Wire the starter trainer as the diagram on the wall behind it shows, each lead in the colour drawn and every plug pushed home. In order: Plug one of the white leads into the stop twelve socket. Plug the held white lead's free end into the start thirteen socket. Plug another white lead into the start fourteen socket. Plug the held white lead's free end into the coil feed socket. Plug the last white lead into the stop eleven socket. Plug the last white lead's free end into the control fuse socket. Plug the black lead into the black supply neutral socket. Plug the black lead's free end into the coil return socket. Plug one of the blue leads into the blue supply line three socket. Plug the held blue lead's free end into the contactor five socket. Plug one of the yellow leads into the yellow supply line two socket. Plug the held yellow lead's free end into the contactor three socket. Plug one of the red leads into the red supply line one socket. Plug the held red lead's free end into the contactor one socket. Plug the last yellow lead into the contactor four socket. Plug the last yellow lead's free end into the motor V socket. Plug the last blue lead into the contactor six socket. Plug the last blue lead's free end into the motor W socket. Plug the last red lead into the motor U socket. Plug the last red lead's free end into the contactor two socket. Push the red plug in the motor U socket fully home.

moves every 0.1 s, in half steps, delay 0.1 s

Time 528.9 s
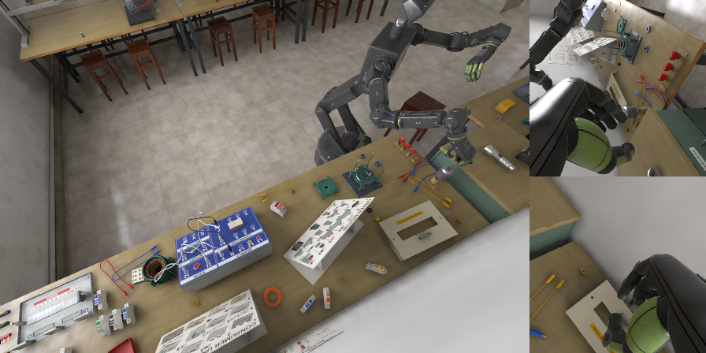C560 R695726392500600500571499430009t517530606i518564608m506544574r490541566l479539560e629718454 L769719517518581444595500530026t515474625i521433625m504433625r487433622l472431609e787724607

R494618513
R496614512500498500500
R496614512e461516515
R498614511e470510511
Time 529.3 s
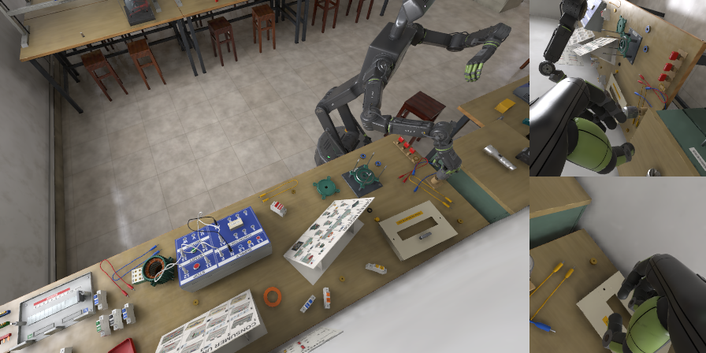C560 R694752394500600500572500431009t517530606i518564608m506544574r490541566l479539560e618724457 L769719517518581444595500530026t515474625i521433625m504433625r487433622l472431609e787724607

R497614510e480516510
R498616507
R498616505500498500500
R498616505
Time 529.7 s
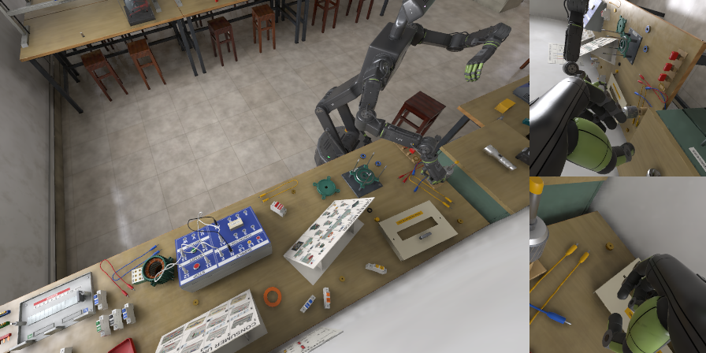C560 R693777395500600500572500431009t517530606i518564608m506544574r490541566l479539560e616728459 L769719517518581444595500530026t515474625i521433625m504433625r487433622l472431609e787724607

R499614503
R500606504
R500566504
hold
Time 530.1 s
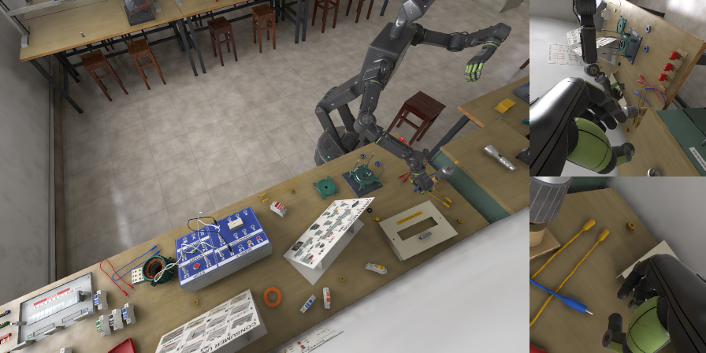C560 R693801396499600501573501432009t517530606i518564608m506544574r490541566l479539560e618736460 L769719517518581444595500530026t515474625i521433625m504433625r487433622l472431609e787724607

hold
hold
hold
hold
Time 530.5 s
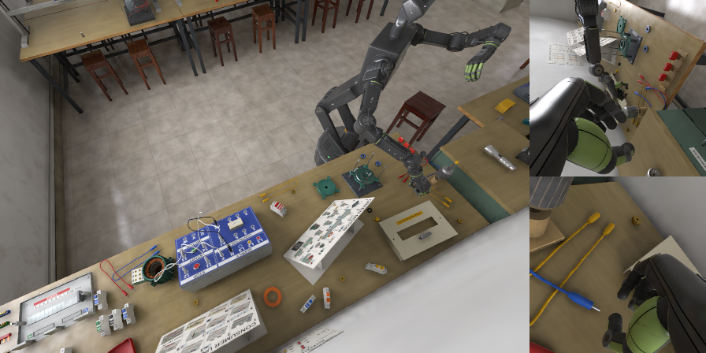C560 R693802396500600500573500431009t517530606i518564608m506544574r490541566l479539560e618736460 L769719517518581444595500530026t515474625i521433625m504433625r487433622l472431609e787724607

R498496501
R498496501 L497498503
R498496501 L497498503
hold
hold
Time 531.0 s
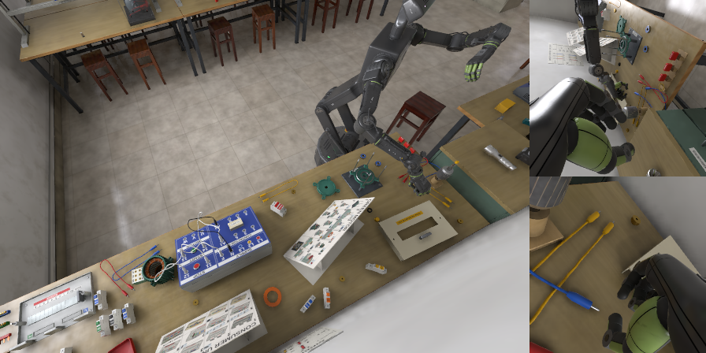C560 R692802396500600500573500432009t517530606i518564608m506544574r490541566l479539560e618736460 L769719517518581444595500530026t515474625i521433625m504433625r487433622l472431609e787724607

R520522520499496498500
R536546533500492500500
R528548528
R508534510
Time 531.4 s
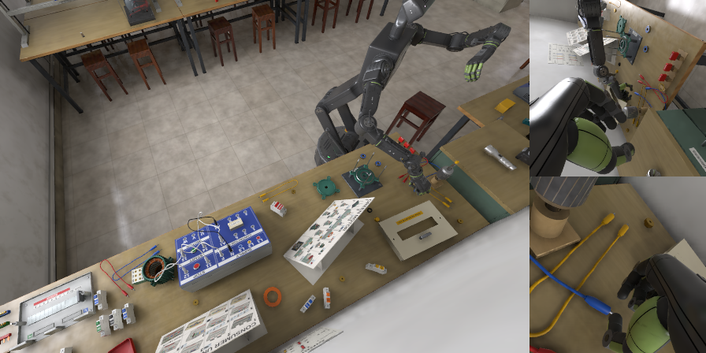C560 R698809400500600501575501434009t517530606i518564608m506544574r490541566l479539560e621740460 L769719517518581444595500530026t515474625i521433625m504433625r487433622l472431609e787724607

R499526503
R499522503
R499512503
hold
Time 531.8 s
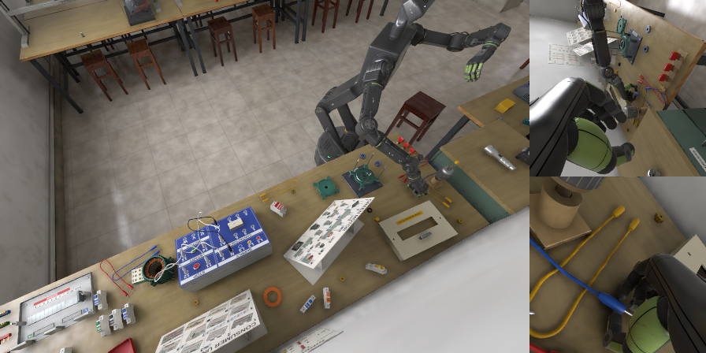C560 R698814400500600500575500434009t517530606i518564607m506544574r490541566l479539560e623742461 L769719517518581444595500530026t515474625i521433625m504433625r487433622l472431609e787724607

R500504504t501499500
hold
Rt501504501i501496501
hold
